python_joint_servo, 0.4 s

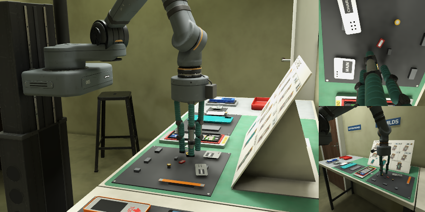R joints -18 46 44 108 -9 32 3, 532 -124 29, 0 0 -100, -63 -77 0, 35. Torso joints 807. Base. Camera 781 -1026 358, -34 91 -22, 94 34 -3
arm.servo_j([-0.312, 0.800, 0.770, 1.884, -0.148, 0.561, 0.059])
arm.gripper.move(0.035)
torso.move(0.807)
base.move(0.000, 0.000, 0.000)

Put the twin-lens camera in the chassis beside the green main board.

arm.servo_j([-0.312, 0.799, 0.800, 1.876, -0.145, 0.539, 0.070])
